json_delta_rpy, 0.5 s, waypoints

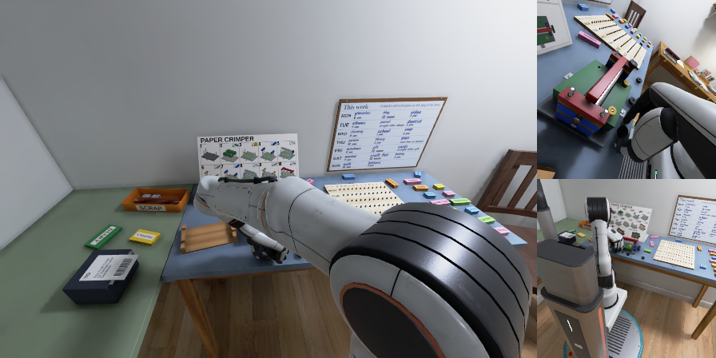R 446 99 23, -1 0 -100, -2 -100 0, 20, tips 21 37 177, 22 96 178, 9 62 106, -14 57 93, -30 55 84. Base. Camera 30 147 577, 84 -9 -54, -11 -99 0

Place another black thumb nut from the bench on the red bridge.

{"arm": {"position": {"x": 0.5, "y": -0.4, "z": -0.3}, "rotation": {"roll": -0.1, "pitch": -0.5, "yaw": 0.0}, "grip": 0.08, "thumb": {"thumb_x": 0.0, "thumb_y": 6.0, "thumb_z": 0.0}, "index": {"index_x": 0.0, "index_y": -6.0, "index_z": 0.0}, "middle": {"middle_x": -0.2, "middle_y": -0.4, "middle_z": -0.1}, "ring": {"ring_x": 0.3, "ring_y": -0.4, "ring_z": -0.2}, "little": {"little_x": -0.1, "little_y": 0.5, "little_z": -0.6}}}
